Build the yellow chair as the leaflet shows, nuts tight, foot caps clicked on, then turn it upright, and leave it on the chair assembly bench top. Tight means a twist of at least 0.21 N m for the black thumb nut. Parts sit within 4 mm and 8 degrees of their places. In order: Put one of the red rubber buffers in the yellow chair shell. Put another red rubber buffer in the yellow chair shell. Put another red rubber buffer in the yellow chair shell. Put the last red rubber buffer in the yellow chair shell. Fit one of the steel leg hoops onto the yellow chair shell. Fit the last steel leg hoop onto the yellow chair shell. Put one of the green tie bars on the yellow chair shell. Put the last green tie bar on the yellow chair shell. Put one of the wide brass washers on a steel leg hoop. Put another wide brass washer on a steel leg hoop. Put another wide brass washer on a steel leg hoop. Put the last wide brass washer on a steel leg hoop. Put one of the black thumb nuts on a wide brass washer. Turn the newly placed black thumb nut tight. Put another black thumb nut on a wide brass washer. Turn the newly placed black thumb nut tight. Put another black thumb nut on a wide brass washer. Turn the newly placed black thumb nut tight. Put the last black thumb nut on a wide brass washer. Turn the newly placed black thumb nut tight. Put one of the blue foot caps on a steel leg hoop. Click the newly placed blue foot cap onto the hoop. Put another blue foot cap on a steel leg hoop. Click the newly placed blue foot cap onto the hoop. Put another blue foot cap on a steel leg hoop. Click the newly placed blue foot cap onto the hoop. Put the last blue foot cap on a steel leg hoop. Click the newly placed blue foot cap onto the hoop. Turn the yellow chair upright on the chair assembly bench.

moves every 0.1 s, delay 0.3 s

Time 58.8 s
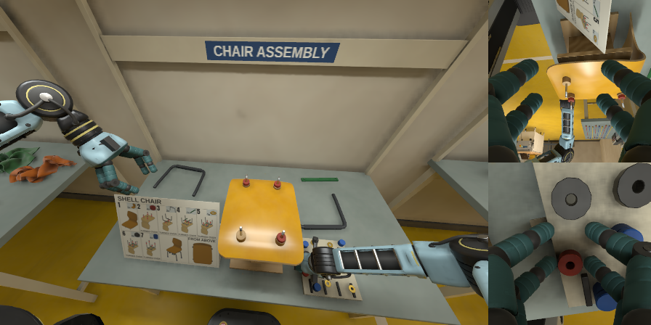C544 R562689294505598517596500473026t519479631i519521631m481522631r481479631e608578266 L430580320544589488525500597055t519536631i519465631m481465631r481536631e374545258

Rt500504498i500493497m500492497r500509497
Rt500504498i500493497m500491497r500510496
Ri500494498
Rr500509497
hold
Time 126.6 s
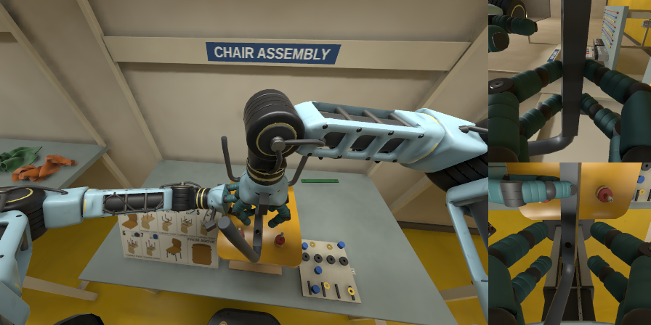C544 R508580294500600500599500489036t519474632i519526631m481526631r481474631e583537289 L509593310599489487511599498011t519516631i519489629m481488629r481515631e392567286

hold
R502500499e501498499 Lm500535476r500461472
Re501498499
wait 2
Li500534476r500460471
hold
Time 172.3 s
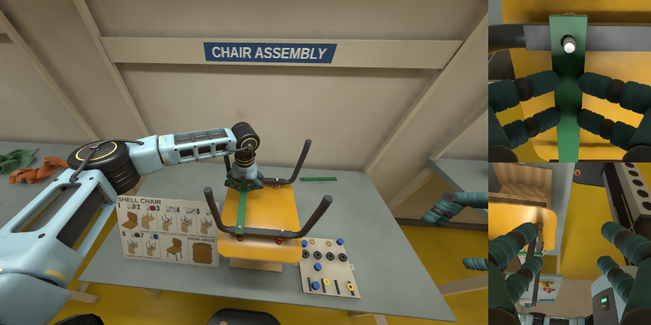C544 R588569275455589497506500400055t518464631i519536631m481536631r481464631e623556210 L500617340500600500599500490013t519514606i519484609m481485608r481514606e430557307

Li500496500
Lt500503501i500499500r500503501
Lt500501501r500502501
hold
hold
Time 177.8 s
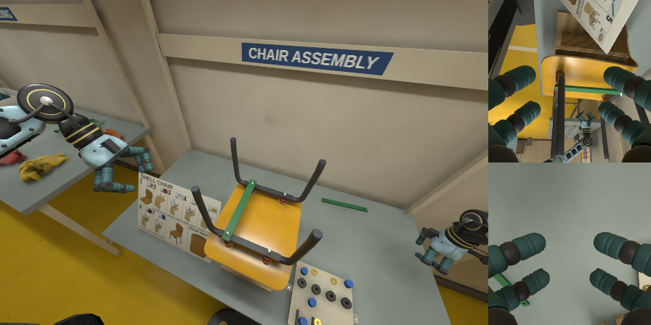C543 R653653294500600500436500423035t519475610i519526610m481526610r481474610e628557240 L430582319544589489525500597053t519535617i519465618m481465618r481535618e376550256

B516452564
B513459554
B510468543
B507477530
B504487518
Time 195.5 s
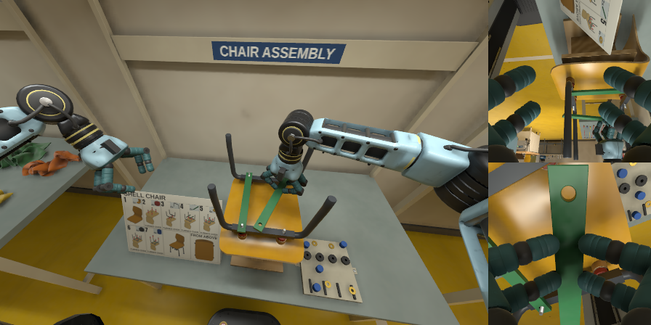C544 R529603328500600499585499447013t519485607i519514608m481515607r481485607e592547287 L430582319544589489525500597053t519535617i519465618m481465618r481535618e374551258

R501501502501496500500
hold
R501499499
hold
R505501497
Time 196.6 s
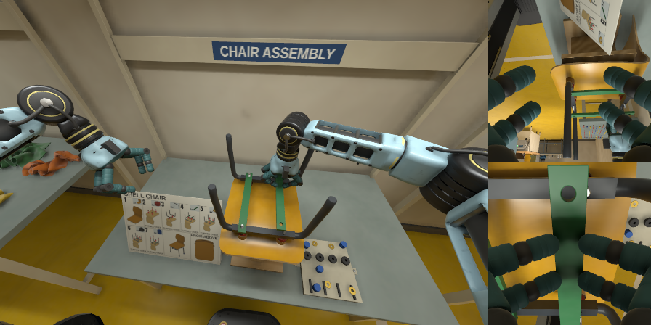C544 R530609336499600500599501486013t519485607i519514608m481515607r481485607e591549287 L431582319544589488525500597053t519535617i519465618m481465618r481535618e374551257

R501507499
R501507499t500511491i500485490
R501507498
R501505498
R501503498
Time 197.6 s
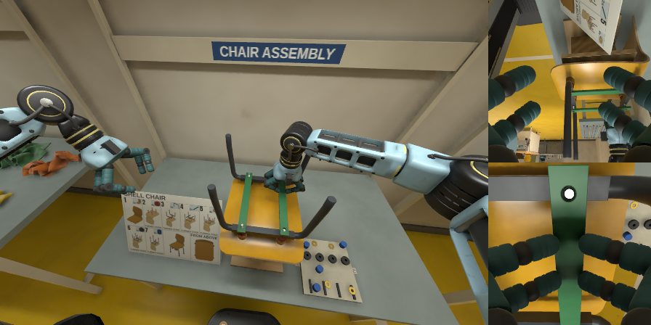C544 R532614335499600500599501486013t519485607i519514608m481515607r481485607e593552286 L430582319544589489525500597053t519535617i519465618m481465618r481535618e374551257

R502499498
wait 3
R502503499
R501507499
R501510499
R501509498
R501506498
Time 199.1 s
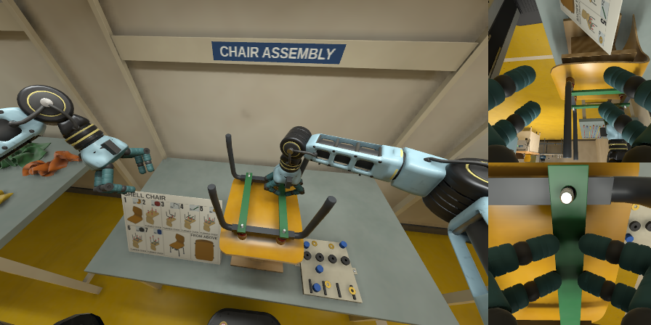C544 R533618335499600501599501486013t519485607i519515608m481515607r481485607e593553286 L430582319544589489525500597053t519535617i519465618m481465618r481535618e374551257

Rt500496500i500505500m500505500r500496500
Rt500492501i500510501m500509501r500492501
Rt500492502i500509502m500508502r500492502
Rm500506502
hold
Rm500502501r500498501
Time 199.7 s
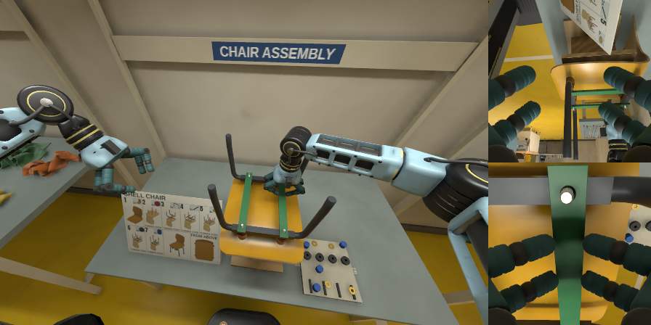C544 R533618335499600500599501486022t519481608i519519608m481519607r481481607e593553286 L430582319544589489525500597053t519535617i519465618m481465618r481535618e374551258

hold
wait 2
R501489499
R501478497501502500500
R499465491501513500500
R496459483500526499500
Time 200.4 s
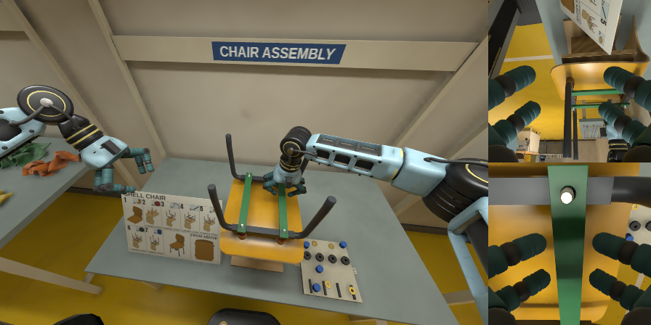C544 R533618335499600500599501486033t519475609i519525610m481525609r481475610e593553286 L430582319544589489525500597053t519535617i519465618m481465618r481535618e374551258

R494462474499541499500
R496470467499552499500e507481494
R513480466499555499500e519486486
R535486469499553499500
R556492475499544500500
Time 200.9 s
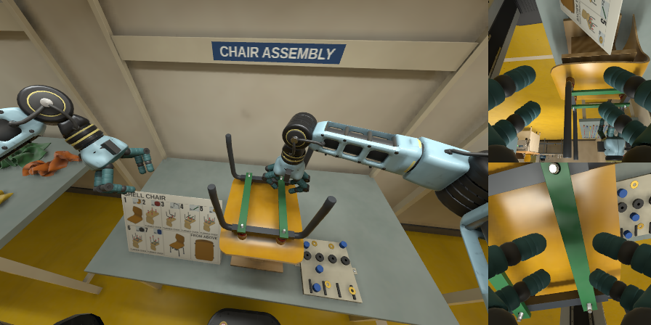C544 R531605330499600501591501459034t519475609i519525610m481525609r481475610e594548285 L430582319544589488525500597053t519535617i519465618m481465618r481535618e374551258

R569496480499535500500
R575499484499528500500
R575504485500522499500
R567518482503509497500
R557535478507496494500
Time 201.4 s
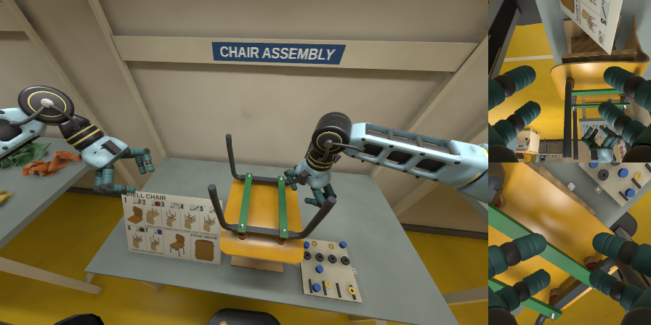C544 R544600320500600501553501415034t519475609i519525610m481525609r481475610e607545275 L431582319544589488525500597053t519535617i519465618m481465618r481535618e374551258

R546551474510482490500
R537560473511472488500
R532564472511464488500
R529565472510460488500
R528564472509457488500
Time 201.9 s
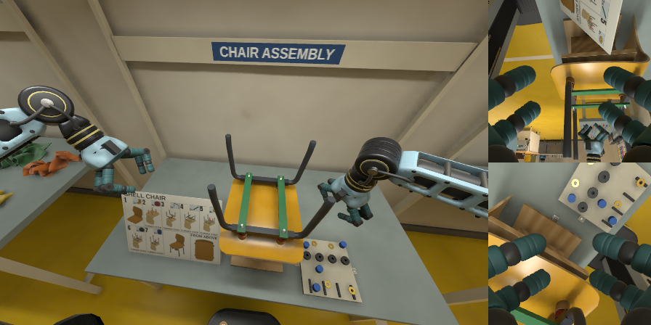C544 R571611312506599509547505412034t519475609i519525610m481525609r481475610e621550255 L430582319544589489525500597053t519535617i519465618m481465618r481535618e374551258

R527562472508458489500
R523552476507463490500
R518541480505470493500
R511525487503481495500
R506513493502490498500
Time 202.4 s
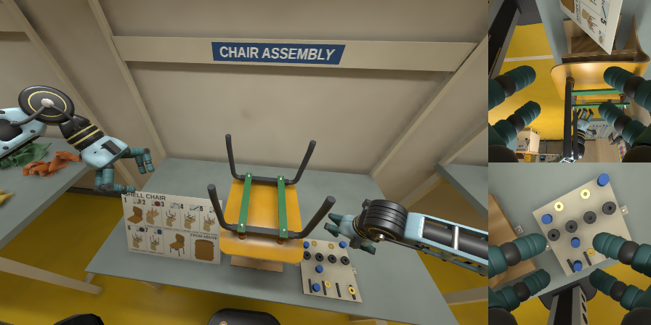C544 R582637303512596527586503450034t519475609i519525610m481525609r481475610e625556238 L430582319544589489525500597053t519535617i519465618m481465618r481535618e374551258

hold
hold
hold
hold
hold
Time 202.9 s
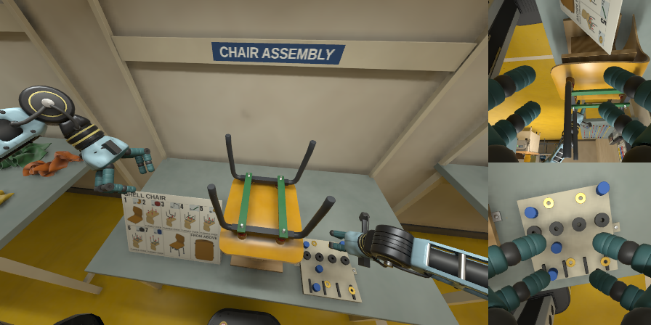C544 R586645299510594533595500470034t519475609i519525610m481525609r481475610e626557231 L430582319544589489525500597053t519535617i519465618m481465618r481535618e374551258

hold
R499500499
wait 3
R499508505498506501500t500501500i500499500m500499500r500501500
R498519512496513502500t500503500i500497500m500497500r500503500
R498535522494522503500t500503499i500495498m500495498r500505498e489512554
R497548529492529504500t500503500i500496500m500496500r500504500
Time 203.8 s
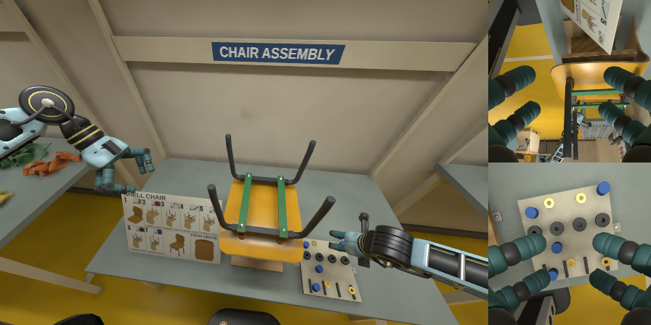C544 R586645299510594533595500469034t519475609i519525610m481525609r481475610e626557231 L430582319544589489525500597053t519535617i519465618m481465618r481535618e374551258

R497557534492533505500t500503498i500495497m500495497r500505497
R496562535492535506500t500500501i500499500m500500501r500500501
R496564534493534507500t500501501m500500501r500500501
R496562531494531507500t500500501m500501501r500499501
R496554525496525506500
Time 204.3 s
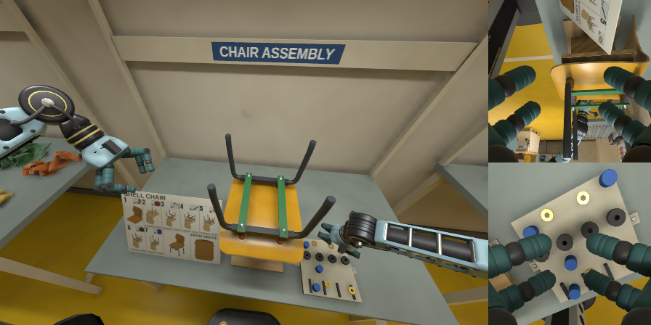C544 R585661308514597519580500440024t519480608i519519608m481519608r481480608e622562250 L430582319544589489525500597053t519535617i519465618m481465618r481535618e374551258

R497542519497518504500
R498526512499511502500
hold
hold
hold
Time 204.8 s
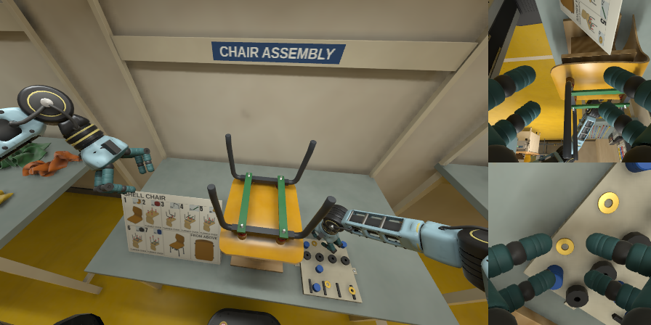C544 R584683319511599506553500415024t519480609i519520609m481520609r481480609e608576267 L430582319544589489525500597053t519535617i519465618m481465618r481535618e374551258

hold
hold
R501508499
R501515499
R501521499
R500521499
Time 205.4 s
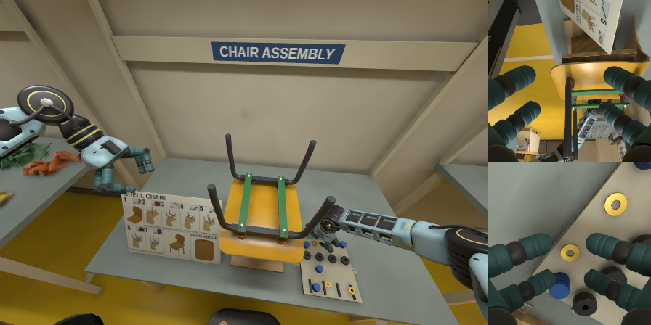C544 R584686320511599506551500414024t519480609i519520609m481520609r481480609e606578269 L430582319544589489525500597053t519535617i519465618m481465618r481535618e374551258

R500520499
R500517499
R500512499
hold
hold
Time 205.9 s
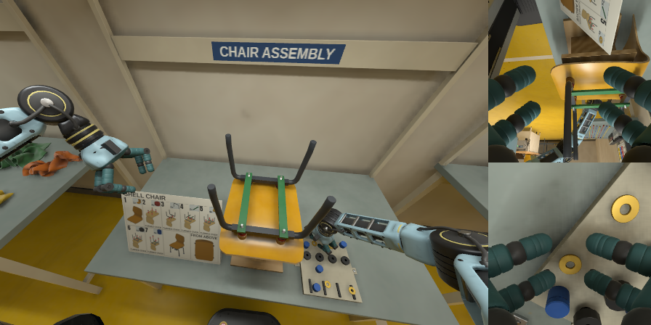C544 R584693320511599506551500414024t519480609i519520609m481520609r481480609e602583270 L430582319544589489525500597053t519535617i519465618m481465618r481535618e374551258

Rt500505500i500495500m500495500r500505500
hold
Rt500505500i500495500m500495500r500505500
Rt500505500i500495500m500495500r500505500
Rt500505500i500495500m500498500r500505500
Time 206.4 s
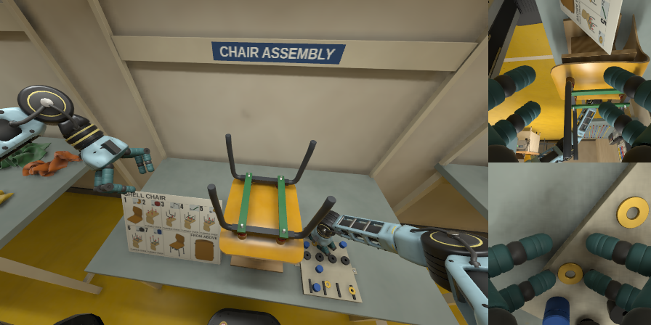C544 R584696320511599506551500414022t519481609i519519609m481519609r481481609e601585270 L430582319544589489525500597053t519535617i519465618m481465618r481535618e374551258

Rt500505500i500495500m500501500r500499500
R501501499t500505500i500495500
Rt500505500i500495500
Rt500505500i500495501
Rt500500499i500499500m500499500r500500501
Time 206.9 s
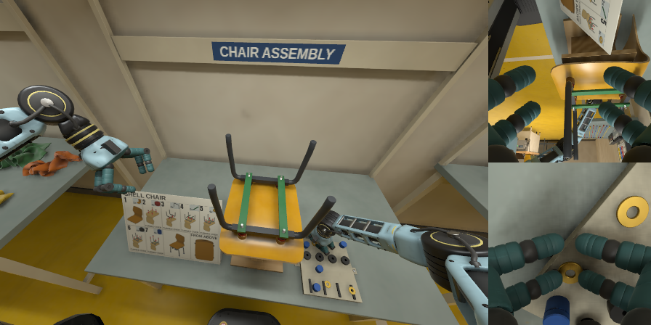C544 R584695320511599506551500414007t519488609i519512609m481515609r481486609e601584270 L430582319544589489525500597053t519535617i519465618m481465618r481535618e374551258

Rt500502498i500498498m500496499r500504499
hold
Rt500503498i500497497m500495498r500505498
Rt500501499i500498499m500497499r500503499
hold
Rt500501500
hold
R500499499
R500495499
R500490499t500501499
R501486499
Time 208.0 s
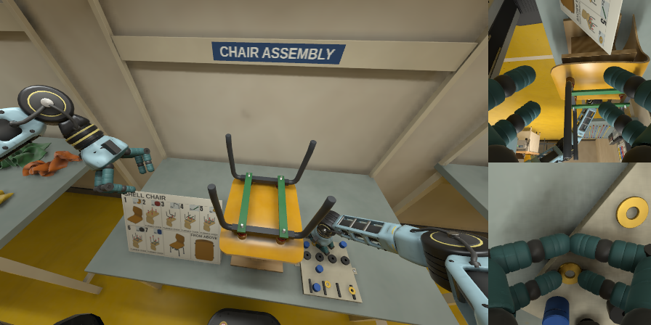C544 R584696320511599506551500414000t519494609i519507609m481515609r481485609e601585270 L430582319544589489525500597053t519535617i519465618m481465618r481535618e374551258

R501481499
R500477499e510484500
R500473499
R500472499
R501477499i500499499
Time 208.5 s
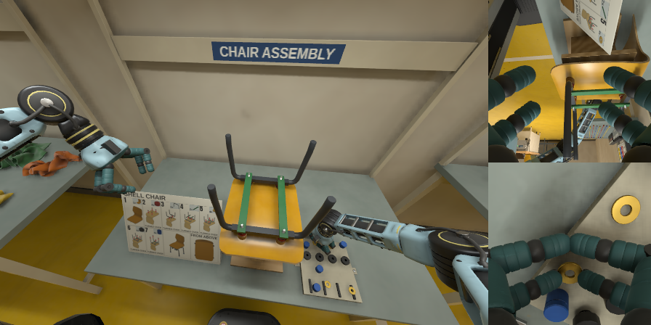C544 R584692320511599506551500414000t519494609i519507609m481515609r481486609e603582269 L430582319544589489525500597053t519535617i519465618m481465618r481535618e374551258

hold
hold
R500498499
hold
R500499499
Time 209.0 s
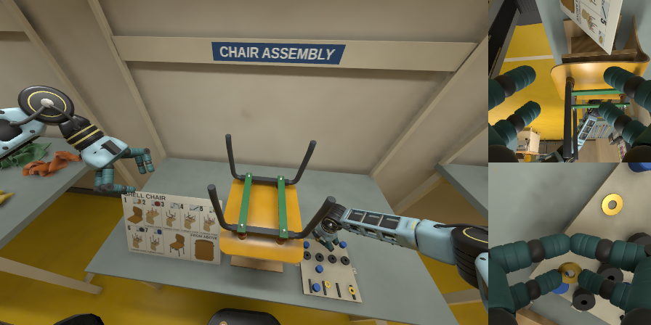C544 R584683320511599507551500414000t519494609i519507609m481515609r481486609e607576268 L430582319544589489525500597053t519535617i519465618m481465618r481535618e374551258

R500498499i500498499
R500493499
R500487500
R500478501500501501500
R500472502500502501500
R500466502
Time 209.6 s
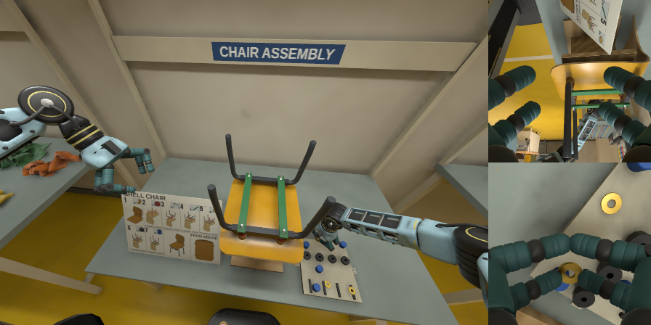C544 R584682320511599506551500414000t519494609i519507609m481515609r481486609e608576268 L430582319544589489525500597053t519535617i519465618m481465618r481535618e374551258

R500463503500503500500
R499462503499503500500
R499462503499503500500
R499462502499503500500i500499499
R498461502499503500500
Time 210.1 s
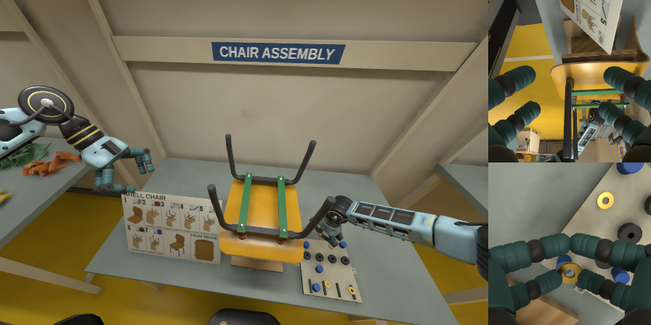C544 R584671321510599506549501413000t519494609i519507609m481515609r481486609e611571266 L430582319544589488525500597053t519535617i519465618m481465618r481535618e374551258

R497461502500503501500
R496461501500503501500i500498499
R495461501
R494461500499503500500
R493462499e503485499
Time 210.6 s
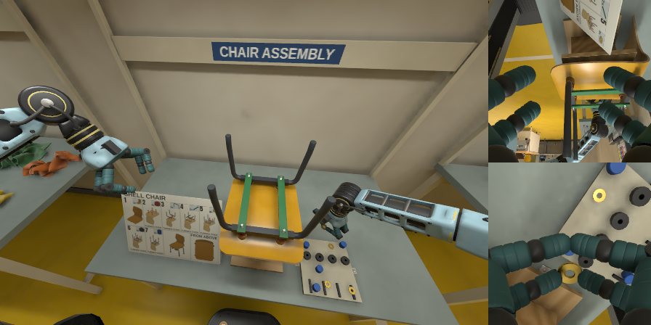C544 R583656322510599505545500411000t519494609i519507609m481515609r481486609e615565263 L430582319544589488525500597053t519535617i519465618m481465618r481535618e374551258

R492462498499503500500e502485500
R490463497
R489463496499502500500
R489463496499502500500
R488463495499503500500
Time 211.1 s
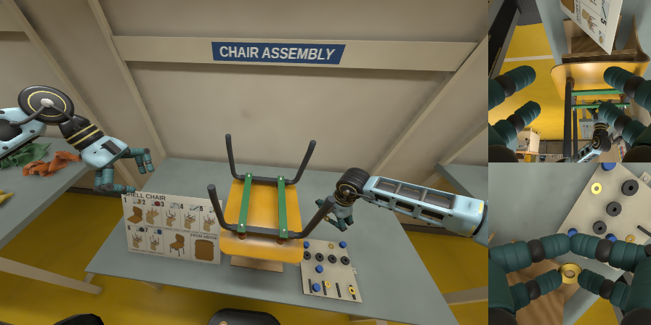C544 R581641323510599505542500409000t519494609i519507609m481515609r481486609e617559261 L430582319544589488525500597053t519535617i519465618m481465618r481535618e374551258

R488463495i500499499
R488463495500502501500
R488463496500502501500
R487463495500502501500i500498499
R486464496499503500500
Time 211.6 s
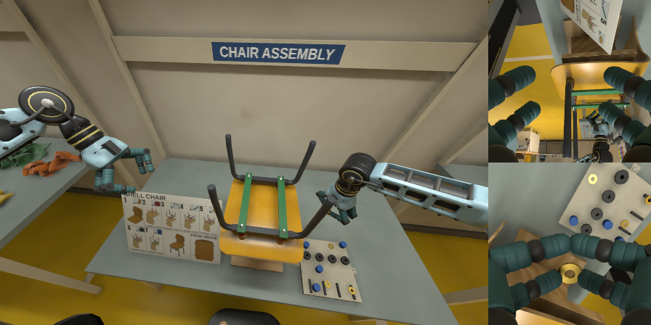C544 R576626322510599504539500408000t519494609i519507609m481515609r481486609e618555261 L430583319544589488525500597053t519535617i519465618m481465618r481535618e374551258

R484465496
R480467497499503500500
R477469498e490486514
R474473499500503500500
R471476501500503500500
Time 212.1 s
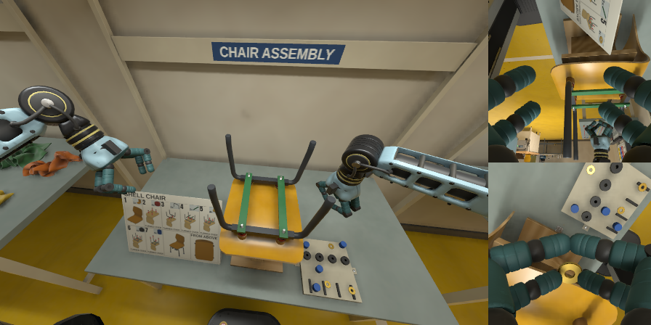C544 R571612320510599504536500407000t519494609i519507608m481515609r481486609e617551262 L430582319544589489525500597053t519535617i519465618m481465618r481535618e374551258

R468480502500503501500
R466484503500503501500
R464489504
R463492504500503501500
R462495505
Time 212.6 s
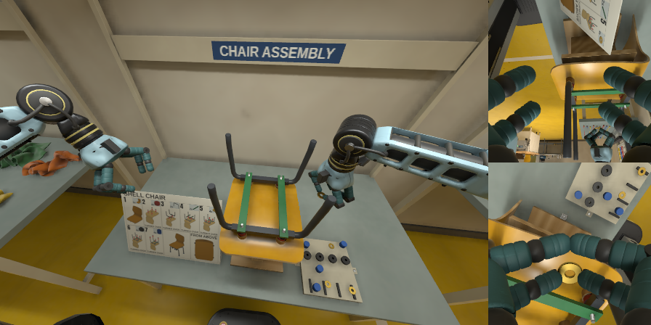C544 R562601320510599504533500406000t519494609i519507609m481515609r481486609e613545268 L430582319544589489525500597053t519535617i519465618m481465618r481535618e374551258

R462497505500503501500i500499499
R462499506
R462500506500502501500
R463501507500502501500i500498499
R464501509
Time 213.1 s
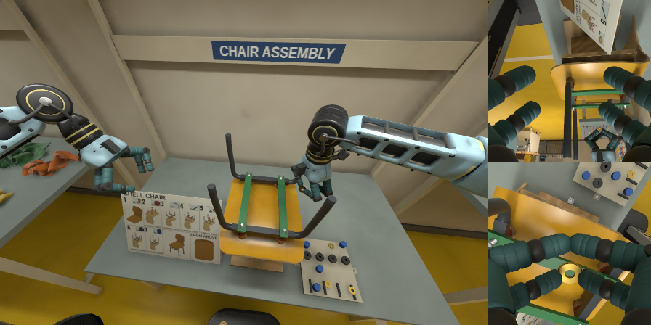C544 R546597323509600503529500404000t519494609i519507609m481515609r481486609e604543278 L430582319544589489525500597053t519535617i519465618m481465618r481535618e374551258

R466502512501502500500
R468504517501502500500
R472507522501503500500
R477510526
R484512529501502501500
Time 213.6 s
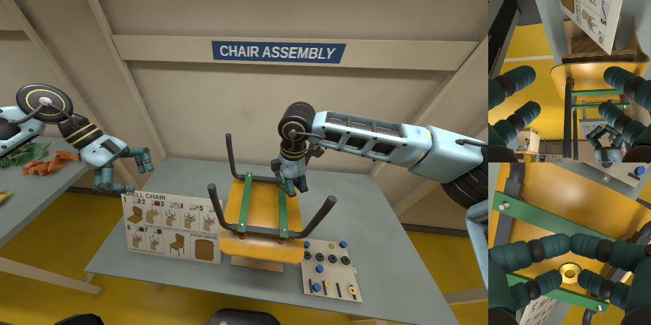C544 R531598327509600502526499404000t519494609i519507608m481515609r481486609e592543286 L430582319544589489525500597053t519535617i519465618m481465618r481535618e374551258

R489513532
R494514533501501501500
R497514534501501501500
R498514533
R498513531501501500500
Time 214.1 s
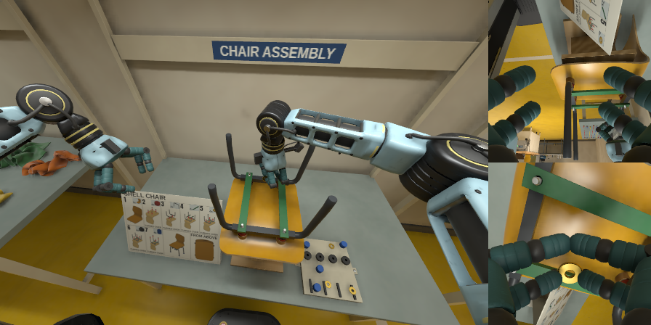C544 R522601336509600501524499403000t519494609i519507608m481515609r481486609e580545292 L431582319544589489525500597053t519535617i519465618m481465618r481535618e375551258

R499512527501501500500
R499510522
R500506514
Ri500499499
hold
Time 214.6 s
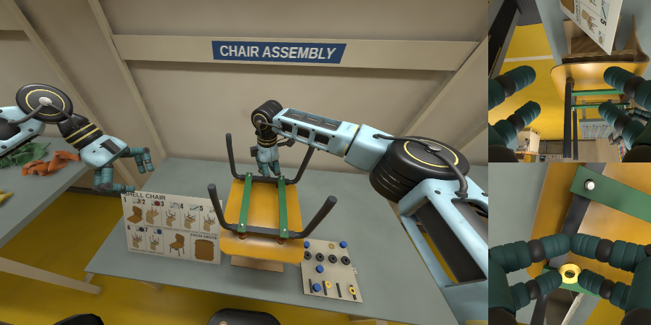C544 R520607350509600501522499402000t519494609i519507608m481515609r481486609e569549295 L431582319544589489525500597053t519535617i519465618m481465618r481535618e374551258

hold
Ri500498499
hold
hold
hold
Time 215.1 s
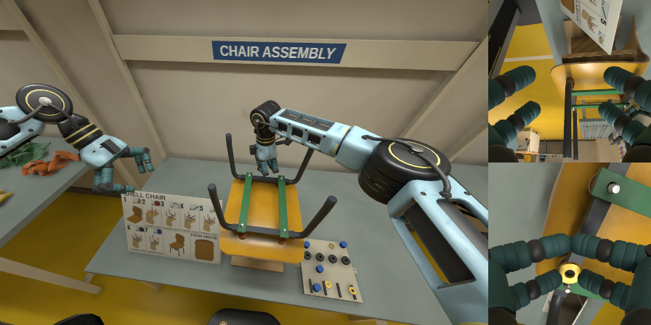C544 R520609354509600502522500402000t519494609i519507608m481515609r481486609e566550295 L431582319544589489525500597053t519535617i519465618m481465618r481535618e374551258

R502499498
hold
hold
R502499499
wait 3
R492500497
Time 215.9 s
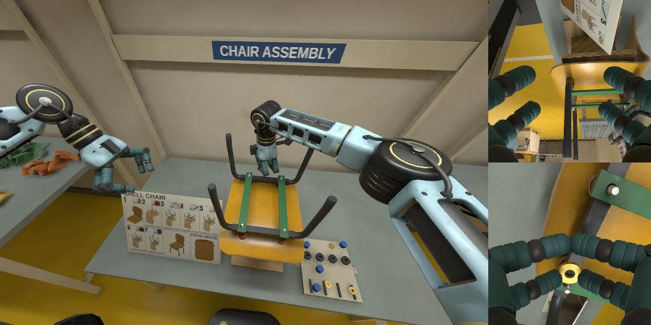C544 R520608354509600502522500402000t519494609i519507608m481515609r481486609e566550295 L431582319544589489525500597053t519535617i519465618m481465618r481535618e374551258

R483501495
R475502494
R473502493501500499500
R478503494
R485504496
R493505497
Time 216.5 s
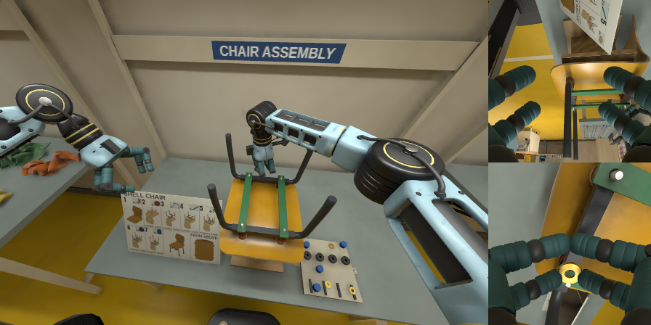C544 R516609354509600502522500402000t519494609i519507608m481515609r481486609e563550296 L431582319544589489525500597053t519535617i519465618m481465618r481535618e374551258

R498506498
R500506498
R501507499
R501507499
R501507499
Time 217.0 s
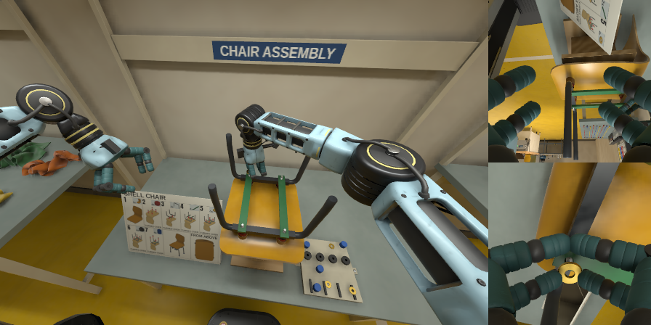C544 R510610353510599502522500402000t519494609i519507608m481515609r481486609e558551296 L431582319544589489525500597053t519535617i519465618m481465618r481535618e375551258

R501507498i500499499
R501507498
R501505498
Ri500498499
hold
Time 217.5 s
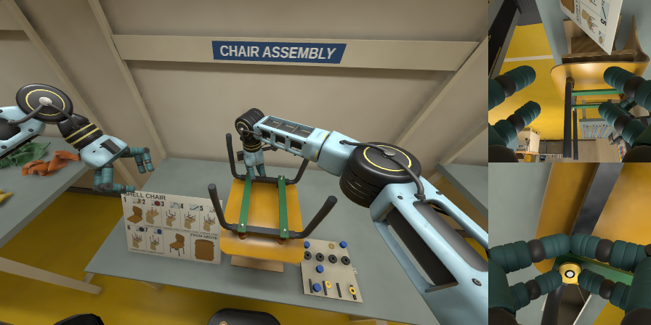C544 R510614353510599502522500402000t519494609i519507608m481515609r481486609e557552296 L431582319544589489525500597053t519535617i519465618m481465618r481535618e375551258

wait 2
Rt500498500i500501500m500499499r500501499
Rt500492501i500507501m500502500r500498500
Rt500489501i500511501m500504500r500496500
Rt500490500
Ri500506500
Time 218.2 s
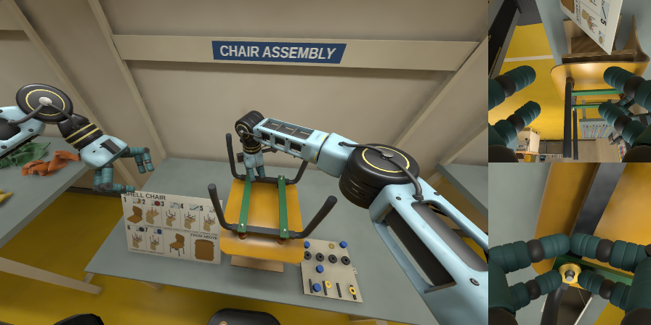C544 R510615353510600502522500402000t519493609i519507609m481515609r481486609e557553296 L431582319544589489525500597053t519535617i519465618m481465618r481535618e375551258

hold
hold
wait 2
R502489498
R502477496r500499500
R507466484500497500500
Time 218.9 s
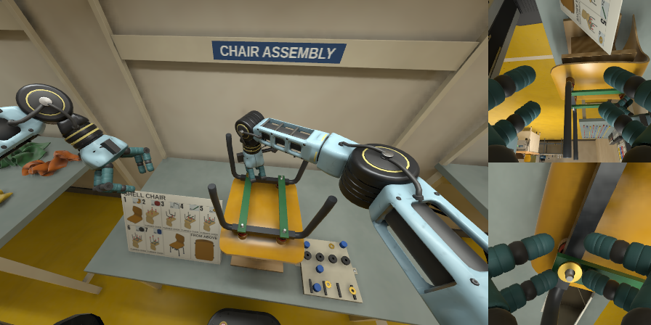C544 R510615353510600502522500402021t519481609i519518609m481519609r481482609e557553296 L431582319544589489525500597053t519535617i519465618m481465618r481535618e375551258

R513461468500493500500t500499500i500501500m500501500
R521464451499488500500
R529470440499485500500i500501500m500501500r500499500
R541478438499481500500e566485482
R551484443498478500500
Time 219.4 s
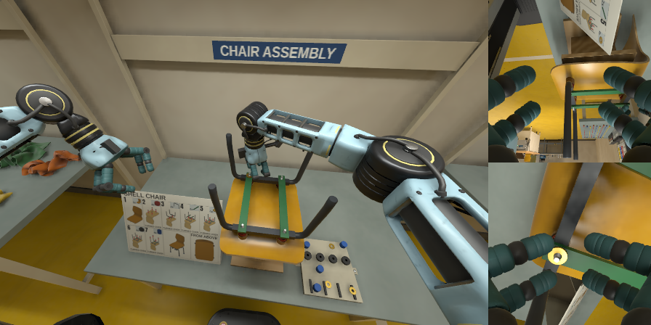C544 R512605347510599503526501403022t519481609i519519609m481519609r481481609e563549295 L431582319544589488525500597053t519535617i519465618m481465618r481535618e375551257

R562489454498475500500
R570494464497474500500
R576498472498473500500
R578501476498472500500
R578508479498471500500
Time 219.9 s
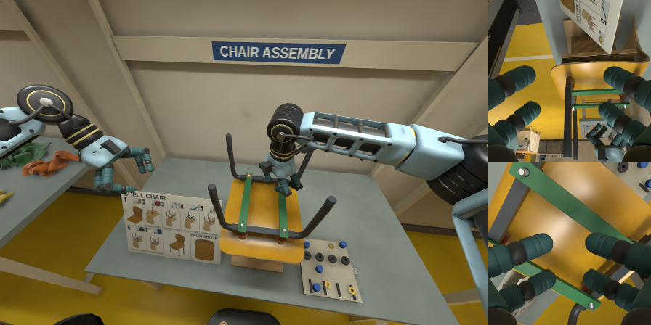C544 R528598327508599506551501414023t519480609i519520609m481520609r481480609e589543288 L431582319544589489525500597053t519535617i519465618m481465618r481535618e374551258

R576516481498469499500
R570530485499467499500
R563543489499465499500
R552555494499465499500e521516463
R544563498499466499500e513515473
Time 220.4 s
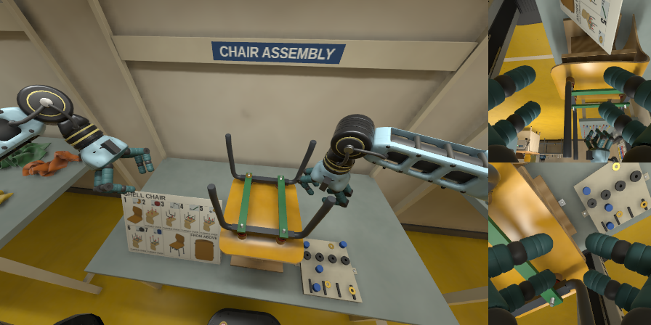C544 R558600318505600508580501440023t519480609i519520609m481520609r481480609e613546268 L430582319544589489525500597053t519535617i519465618m481465618r481535618e374551258

R537569500500467499500e507515483
R533572501500468500500
R531573501500468500500
R531573502500468500500
R530573502501468500500
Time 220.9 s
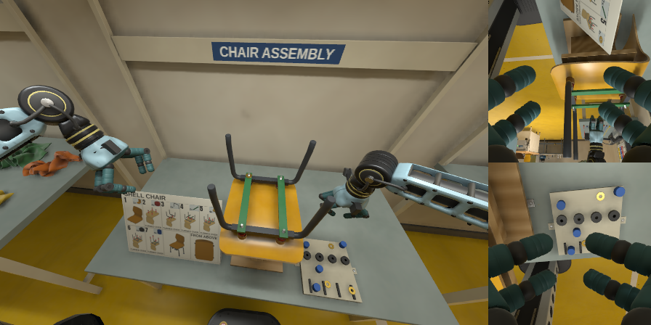C544 R577623317501600507599500483023t519480609i519520609m481520609r481480609e621553253 L430582319544589489525500597053t519535617i519465618m481465618r481535618e374551258

R530573502501468500500
R528574502501469500500
R525574502501470500500
R519574501501474500500e482529523
R513572501501477500500e479530522
